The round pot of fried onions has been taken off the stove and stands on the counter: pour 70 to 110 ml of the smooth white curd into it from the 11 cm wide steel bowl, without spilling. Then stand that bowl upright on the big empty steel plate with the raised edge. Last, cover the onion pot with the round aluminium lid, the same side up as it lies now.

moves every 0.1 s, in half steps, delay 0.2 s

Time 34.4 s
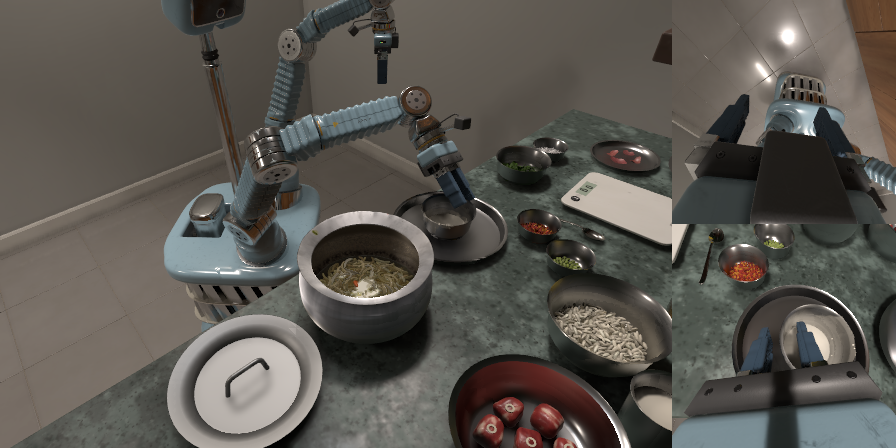C539 R561639436542566438440469427035e460616455 L531626586500600500491500400094e465606609

hold
R491480509
R480462515500502500500
R457440512502510495500
R435432496504520489500
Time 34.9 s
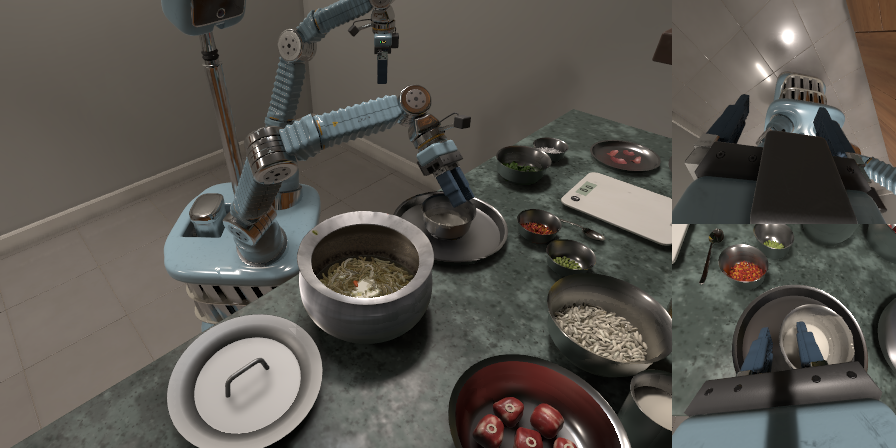C539 R561638437542566438440469427035e460616455 L531626586500600500491500400094e465606609

R413426471505534482500
R397428449506542480500
R390436435507546477500
R386442426508546479500
R388448420508546479500
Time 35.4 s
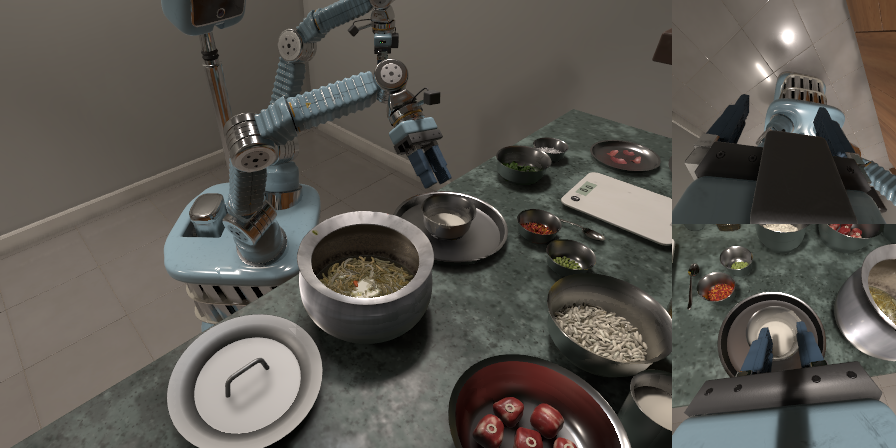C539 R540621430534564430419482444035e445609461 L531626586500600500491500400094e465606609

R390452415508546479500
R392460414507546477500
R392466410507546477496
R393474407506544480500
R394480403506544480500
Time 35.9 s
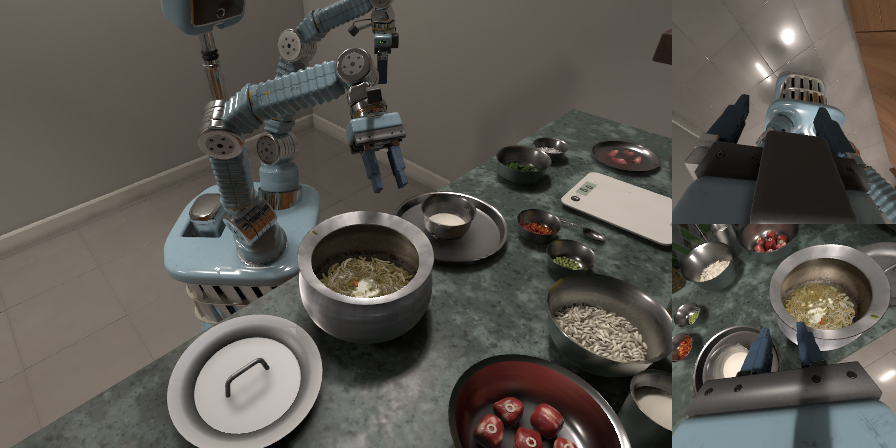C539 R517612412520564425403499474035e434605467 L531626586500600500491500400094e465606609

R396486404508544479500
R396492404507546477497
R396500404507546477500
R398510403507548477500
R404524402507548477500
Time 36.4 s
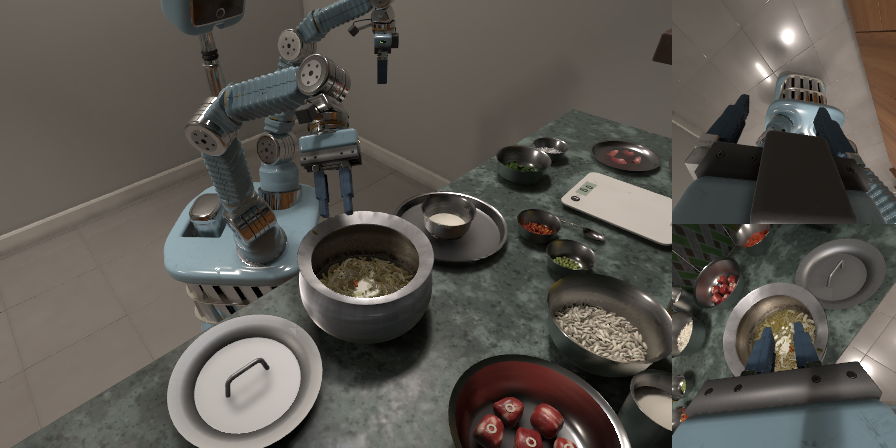C539 R493609389504567426402518511028e429605470 L531626586500600500491500400094e465606609

R411538404507548477496
R417552406507548477500
R422564408507548477500
R433572414507546477500
R441572421506542480500
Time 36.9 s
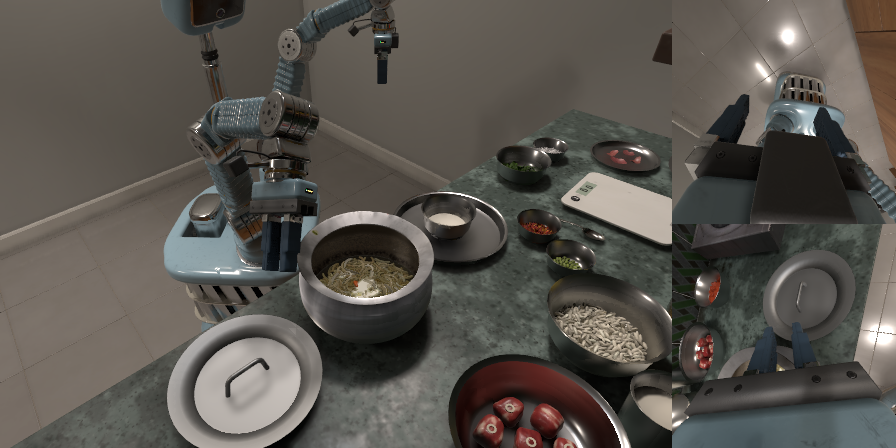C539 R471618365489572432419533548024e431607464 L531626586500600500491500400094e465606609

R455560439504534485500
R470542456502522490500
R484520479501512493500
hold
hold
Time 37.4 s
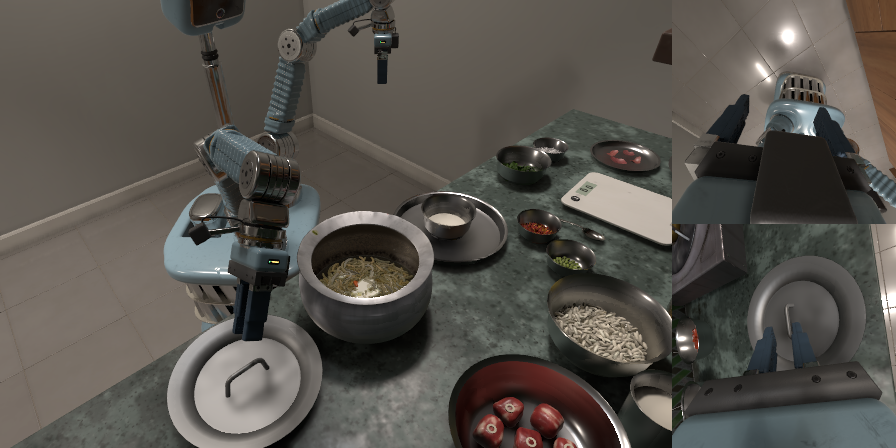C539 R460632350481577440441540570024e436612453 L531626586500600500491500400094e465606609

hold
hold
hold
R501496502
hold
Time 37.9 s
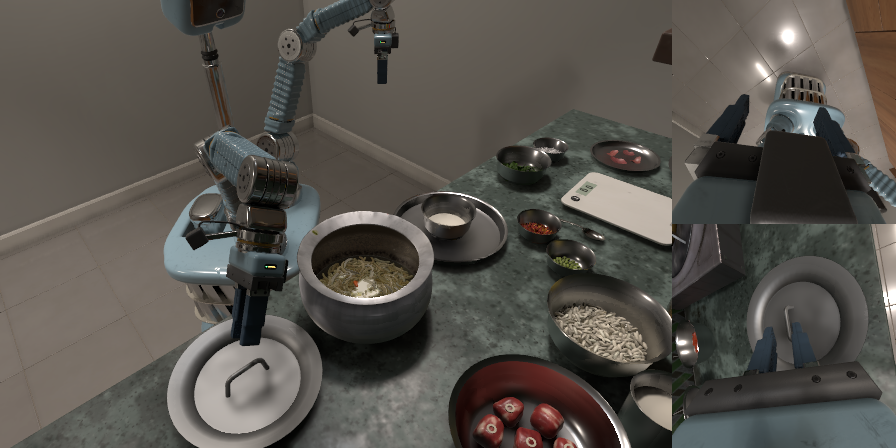C539 R460633349481578440442541571024e436612452 L531626586500600500491500400094e465606609

hold
R499496503
hold
hold
hold
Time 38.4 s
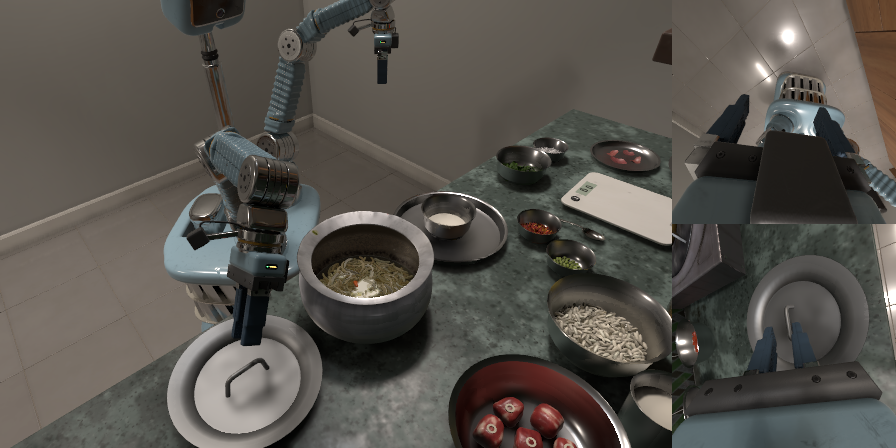C539 R460633349481578440442541571024e436612452 L531626586500600500491500400094e465606609

hold
R496510495
R493524488
R489538476
R487544471
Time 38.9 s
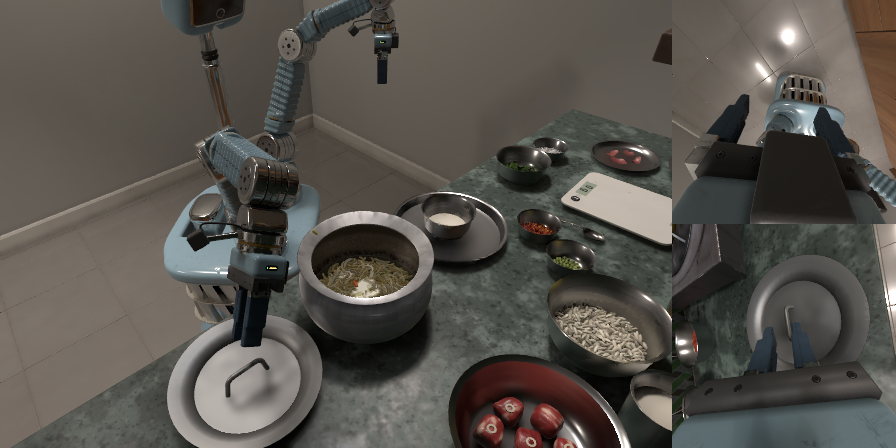C539 R460634349481578440442541570024e436612452 L531626586500600500491500400094e465606609

R488540473
R490530478
R494514487
hold
hold
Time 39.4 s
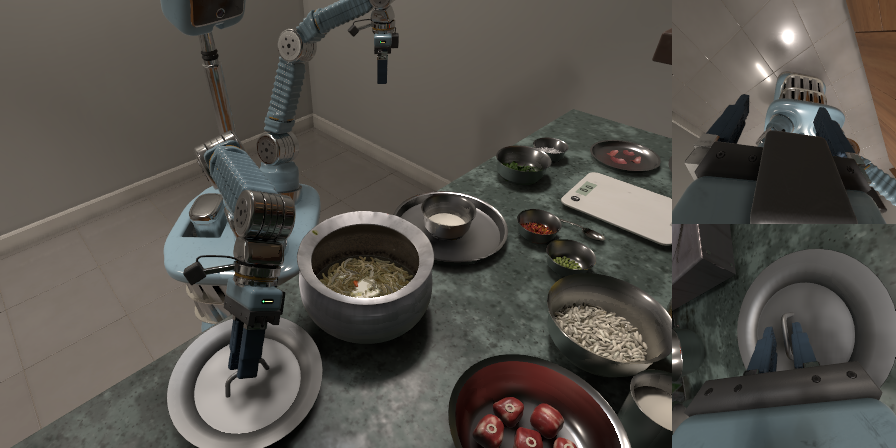C539 R458644342481578440442540571024e436614449 L531626586500600500491500400094e465606609

R499494503500500500475
hold
R499496503
hold
hold
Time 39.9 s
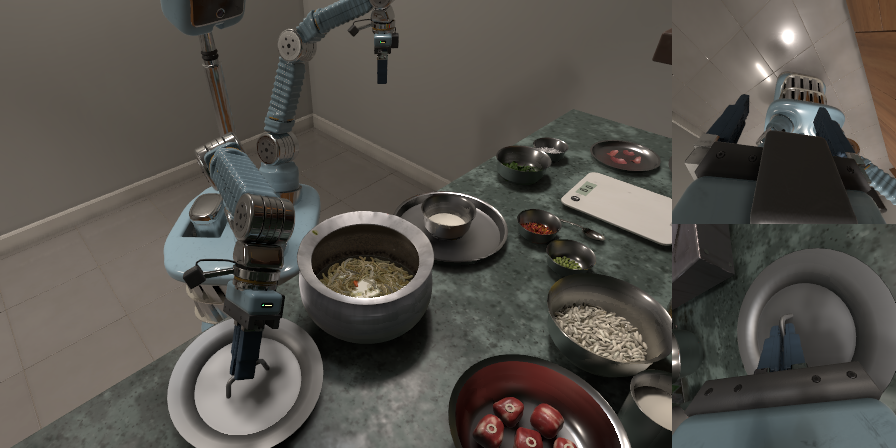C539 R458644342481578440442540571007e436614449 L531626586500600500491500400094e465606609

hold
hold
R496480502500498500500
R494462501500496500500
R485436500498490501500
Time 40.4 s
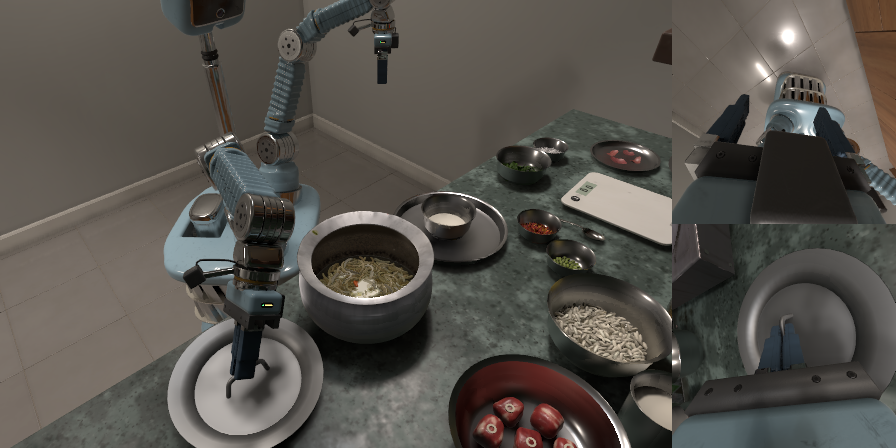C539 R458644342481578440442540570006e436614449 L531626586500600500491500400094e465606609

R477416502498484501500
R475396507500476500500
R482388514500470500500
R505392531500466500500
R532402547497464499500
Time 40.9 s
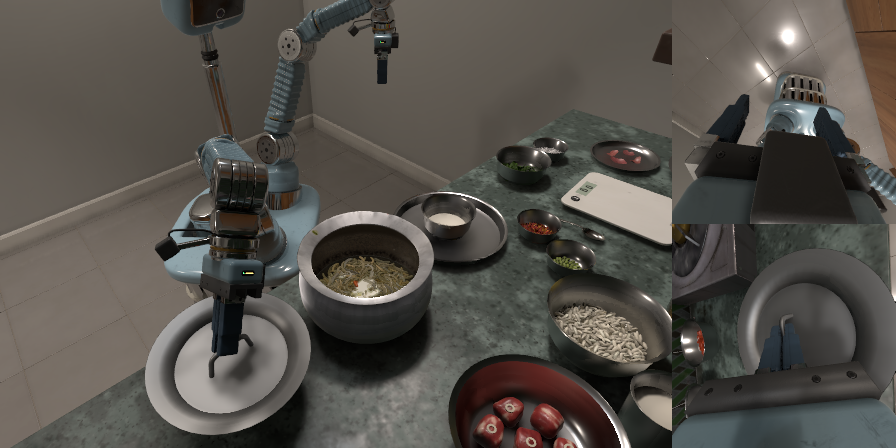C539 R454627342489578438433540563006e436615447 L531626586500600500491500400094e465606609

R558420562499464498500
R574438572500466500500
R585458574500468500500
R594472574500468500500
R598486573499468498500
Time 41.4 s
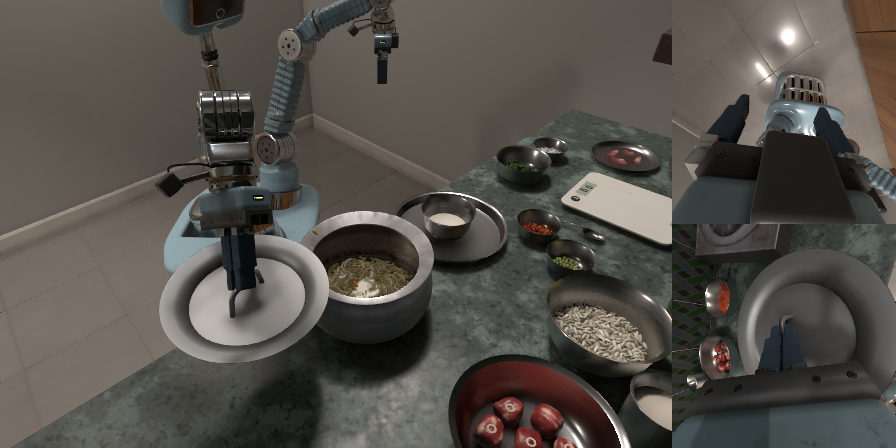C539 R465608355506578438418540541006e439616446 L531626586500600500491500400094e465606609

R602496568499468498500
R603502566499466498500
R605508565502466499500
R597508560502468499500
R589508553500472500500
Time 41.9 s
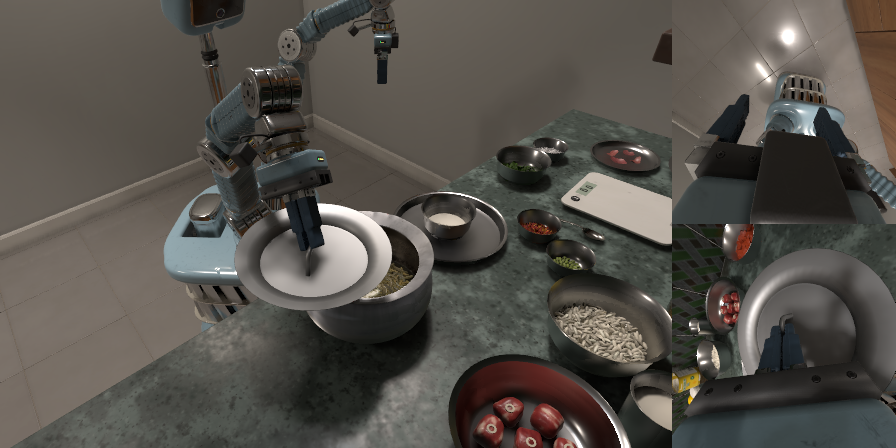C539 R489607371523577441410540518006e438610456 L531626586500600500491500400094e465606609

R568506540499478498500
R548504529500486500500
R523498516500492500500
hold
R499496503
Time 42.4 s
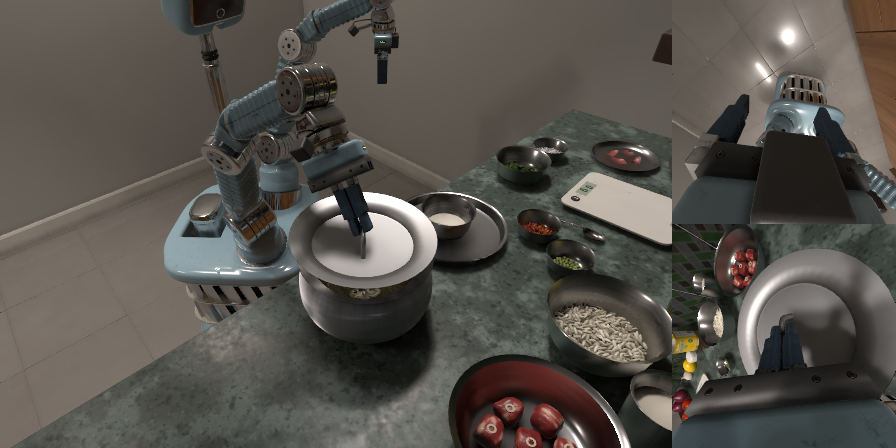C539 R507610381533578447408540501006e440610457 L531626586500600500491500400094e465606609

hold
hold
hold
hold
hold
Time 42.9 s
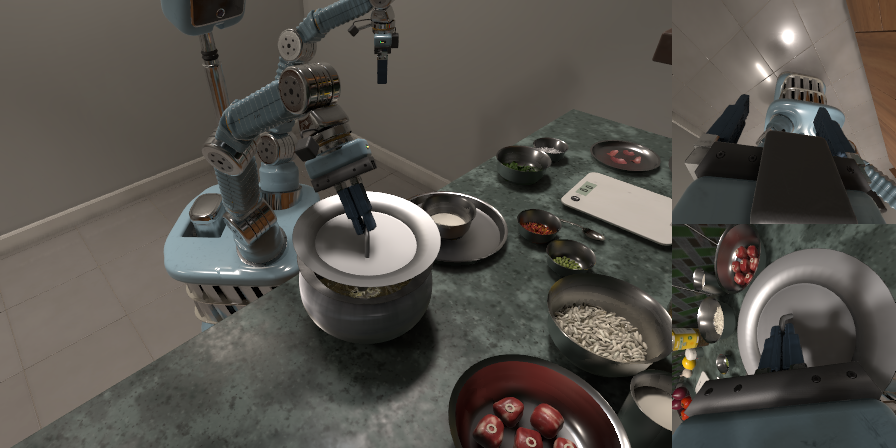C539 R507610381534578447408540501006e440610457 L531626586500600500491500400094e465606609

hold
R497506503501500497500
R497518503500500496500
R495528502499500494500
R495530504
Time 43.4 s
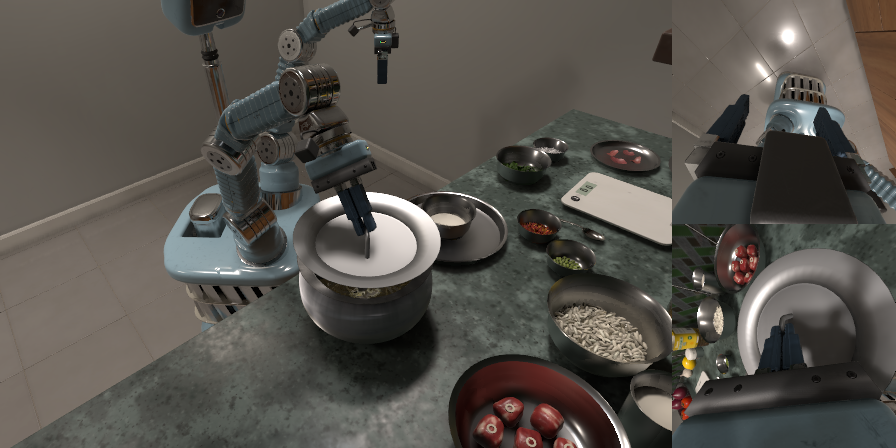C539 R507611381534578447409541501006e439610457 L531626586500600500491500400094e465606609

R495526502
R497520503
R499514503
R499508503
R498502501
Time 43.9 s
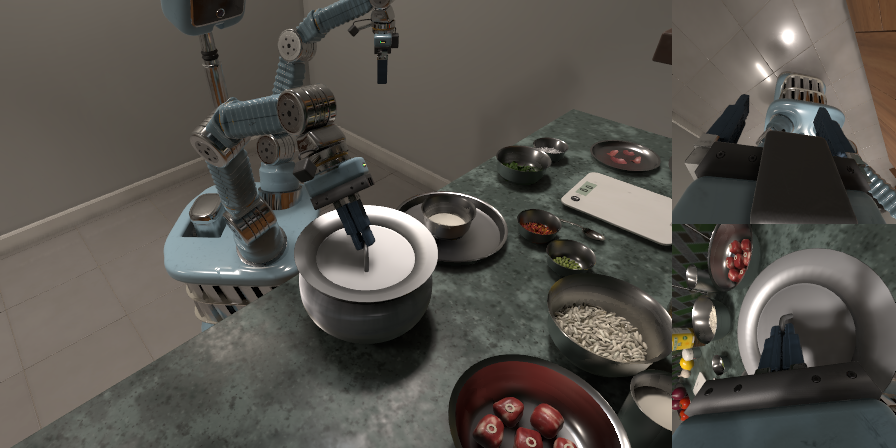C539 R507618381536577447410543501006e433607462 L531626586500600500491500400094e465606609

hold
hold
hold
hold
hold
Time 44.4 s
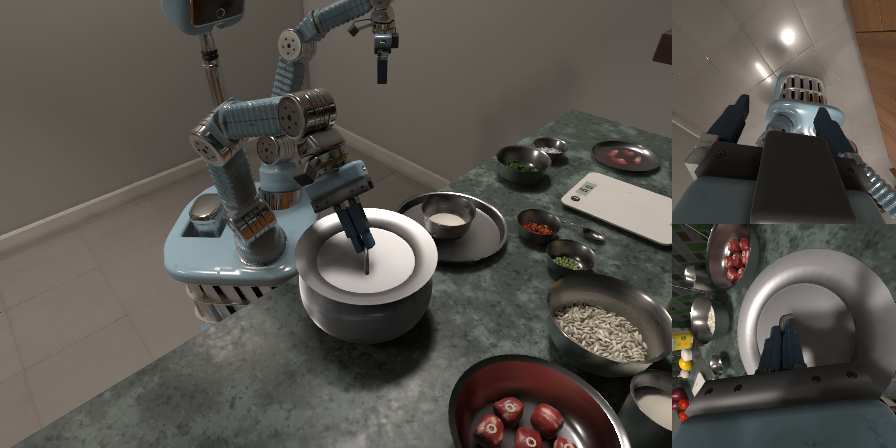C539 R507619381536577447410543500006e433607463 L531626586500600500491500400094e465606609

R496498502
hold
hold
hold
R498498501500500500517
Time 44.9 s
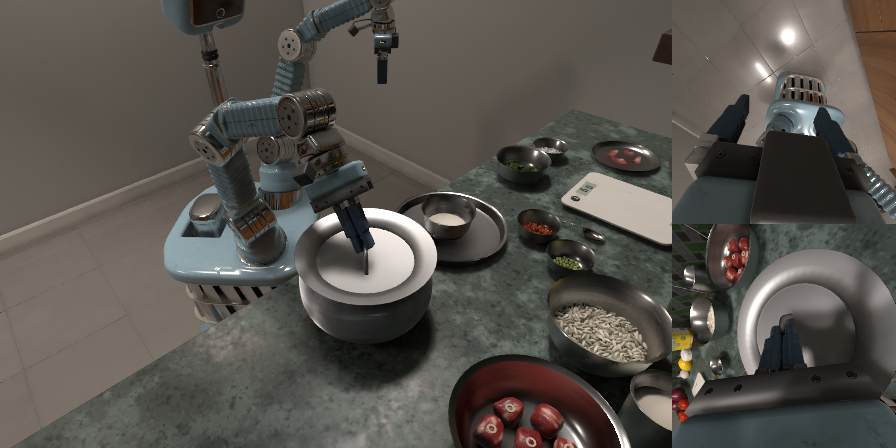C539 R507619381536577447410543501006e433607463 L531626586500600500491500400094e465606609

hold
hold
hold
hold
R493486510
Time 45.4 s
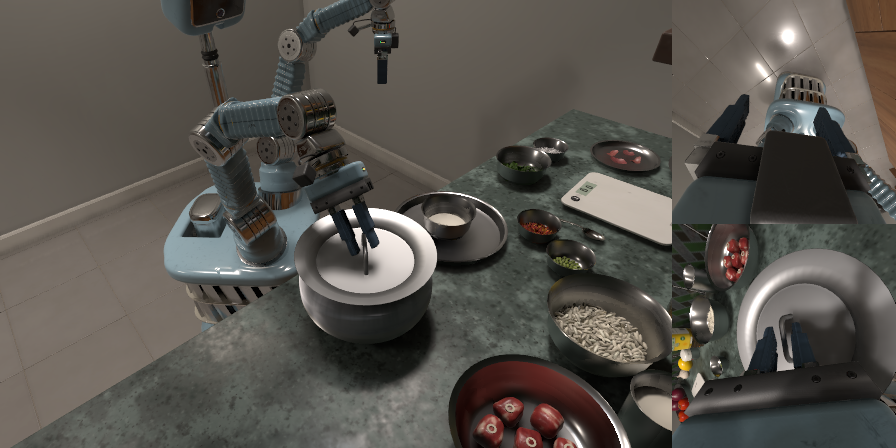C539 R507619381536577447410543501023e433607463 L531626586500600500491500400094e465606609

R487474519
R477454536
R467440549
R458434562
R453438567
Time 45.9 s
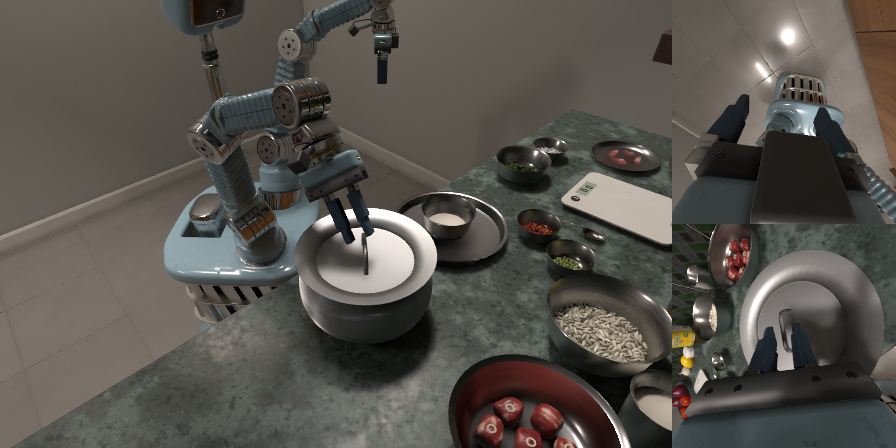C539 R504614385536577447410543501023e431606464 L531626586500600500491500400094e465606609

R460454557
R469466544e483492531
R483482525e492494521
Re498498510
R497498503
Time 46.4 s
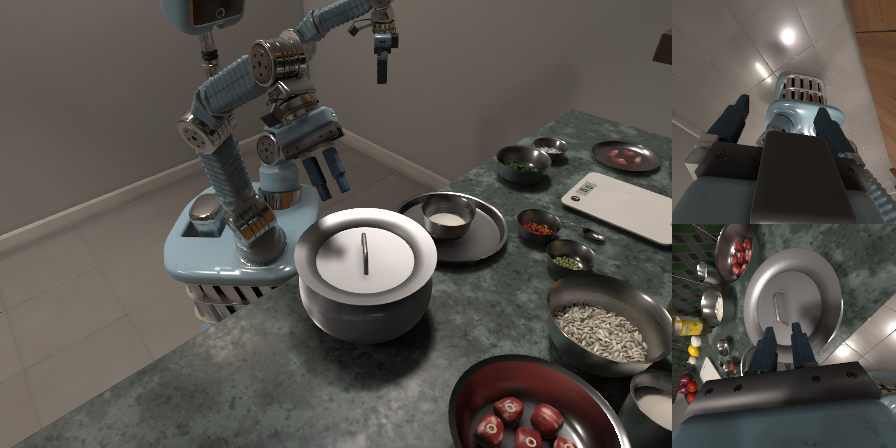C539 R495603398536577447410543501023e425604473 L531626586500600500491500400094e465606609

R498498501
hold
hold
hold
hold
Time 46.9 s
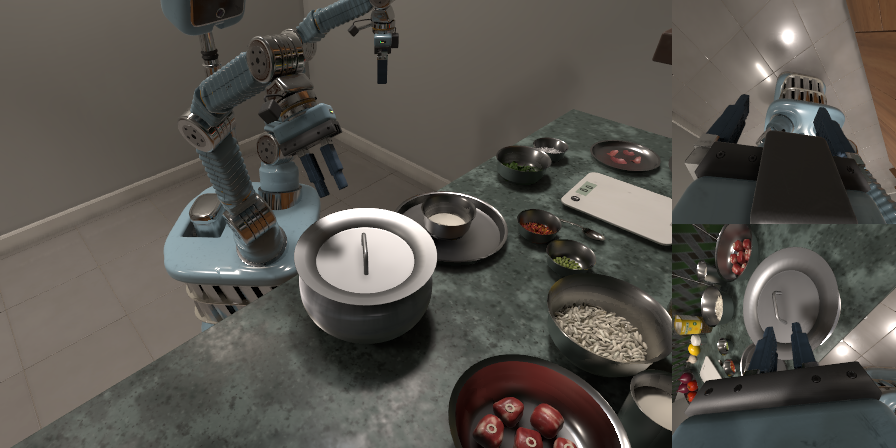C539 R495603399536577447410543501023e425604473 L531626586500600500491500400094e465606609

hold
hold
hold
hold
hold
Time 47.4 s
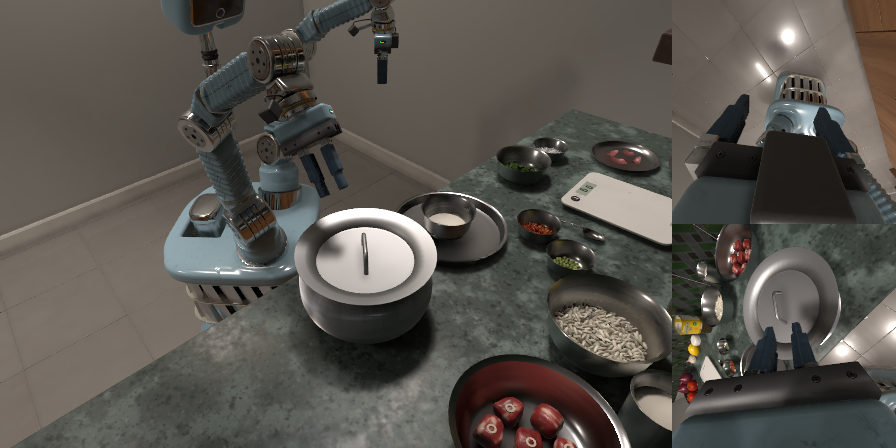C539 R495603399536577447410543501023e425604473 L531626586500600500491500400094e465606609

hold
hold
hold
hold
hold
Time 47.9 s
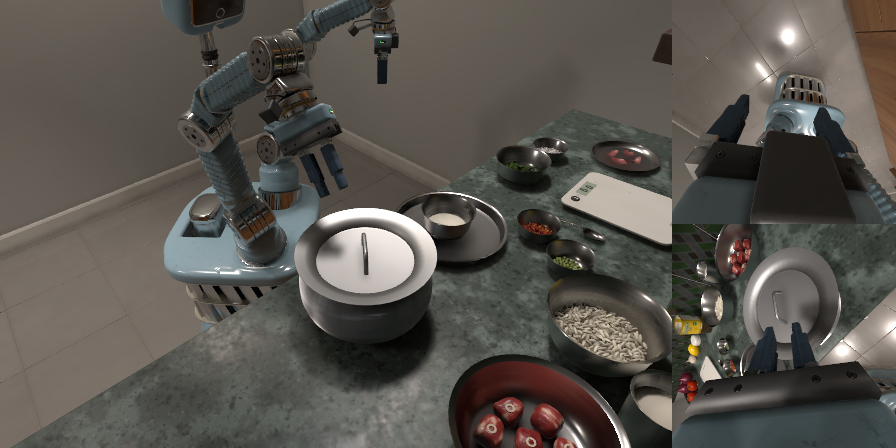C539 R495603399536577447410543501023e425604473 L531626586500600500491500400094e465606609

hold
hold
hold
hold
hold
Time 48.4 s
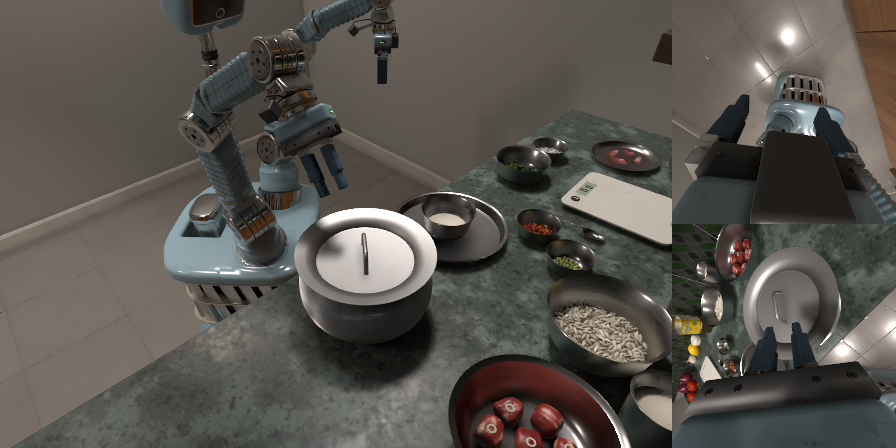C539 R495603399536577447410543501023e425604473 L531626586500600500491500400094e465606609

hold
hold
hold
hold
hold
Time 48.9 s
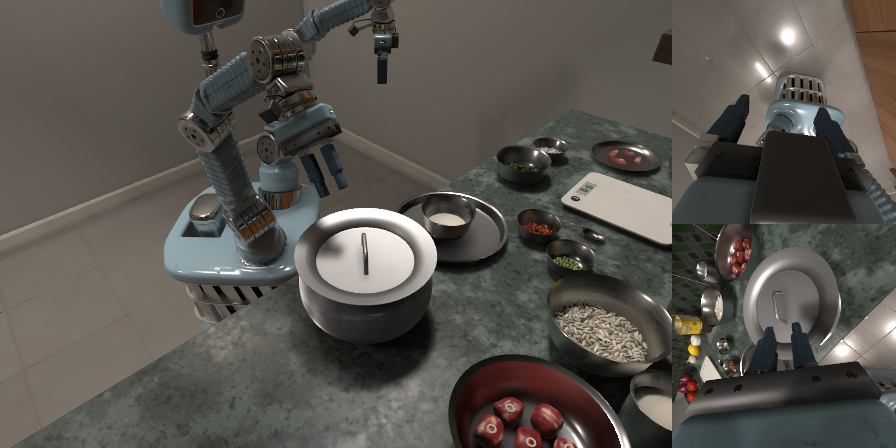C539 R495603399536577447410543501023e425604473 L531626586500600500491500400094e465606609

hold
hold
hold
hold
hold
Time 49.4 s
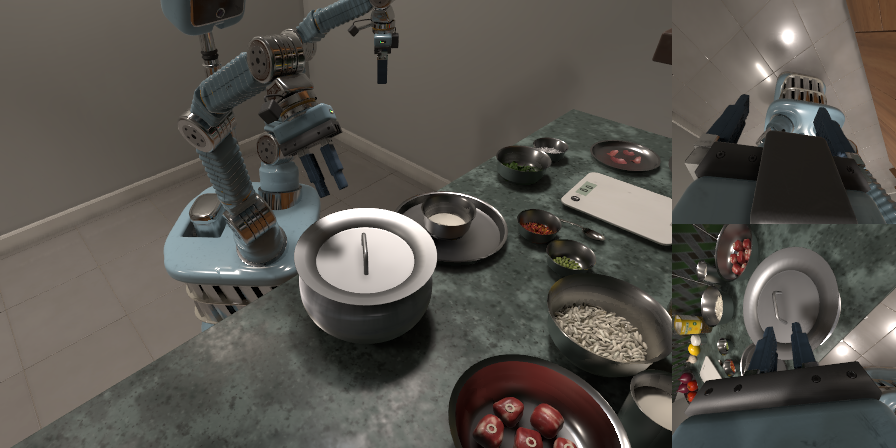C539 R495603399536577447410543501023e425604473 L531626586500600500491500400094e465606609

hold
hold
hold
hold
hold
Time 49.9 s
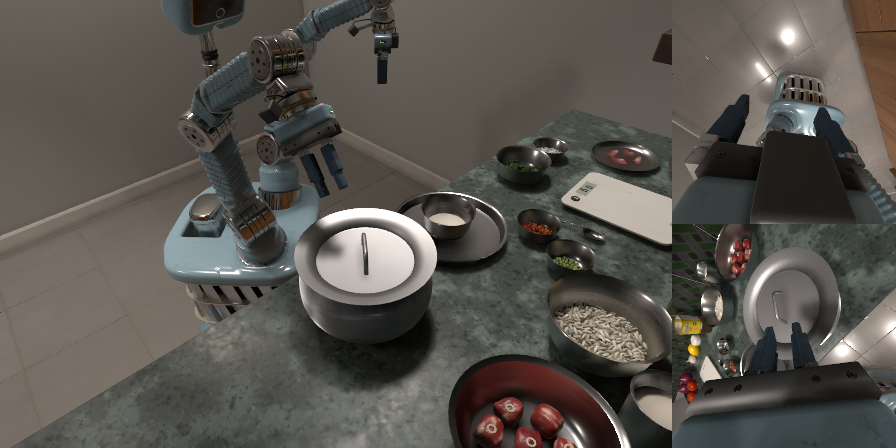C539 R495603399536577447410543501023e425604473 L531626586500600500491500400094e465606609

hold
hold
hold
hold
hold
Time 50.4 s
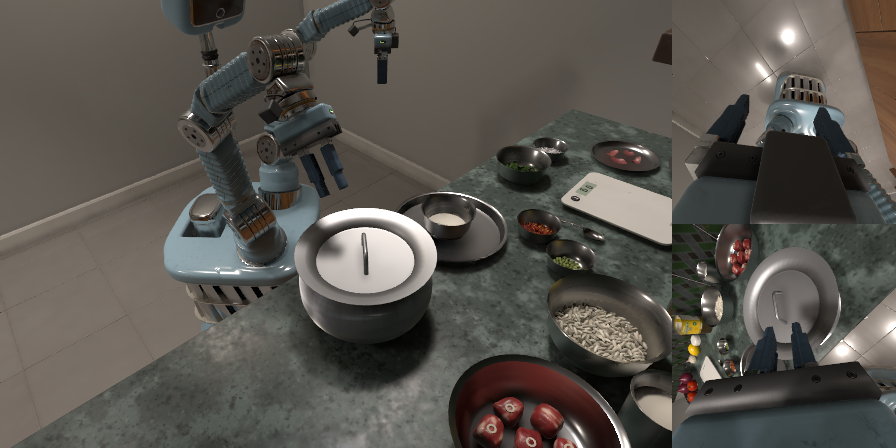C539 R495603399536577447410543501023e425604473 L531626586500600500491500400094e465606609

hold
hold
hold
hold
hold
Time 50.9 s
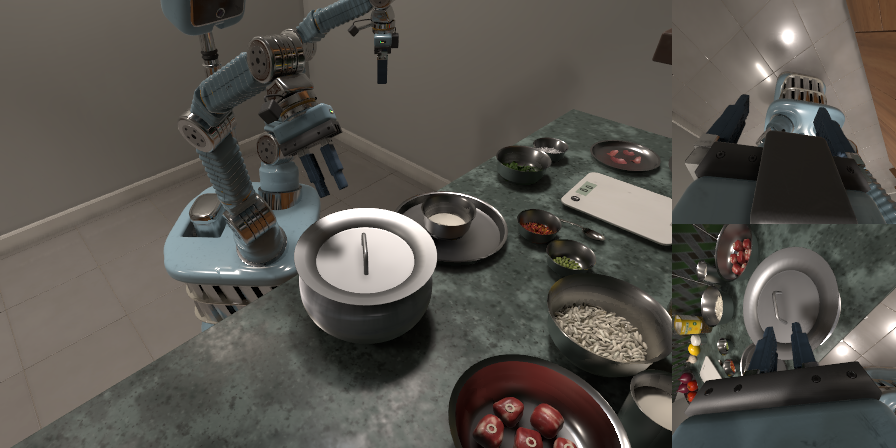C539 R495603399536577447410543501023e425604473 L531626586500600500491500400094e465606609

hold
hold
hold
hold
hold
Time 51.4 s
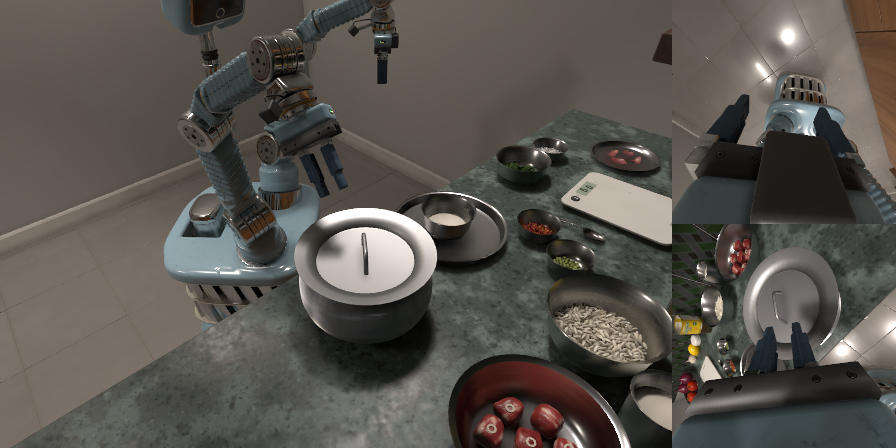C539 R495603399536577447410543501023e425604473 L531626586500600500491500400094e465606609

hold
hold
hold
hold
hold
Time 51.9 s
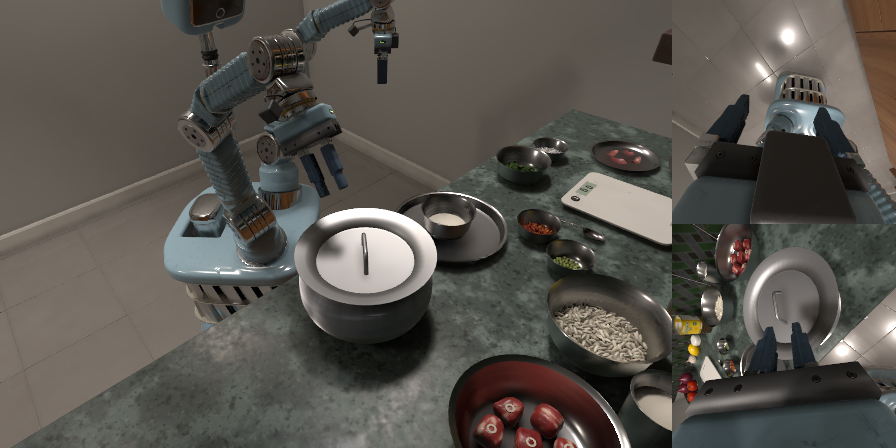C539 R495603399536577447410543501023e425604473 L531626586500600500491500400094e465606609

done
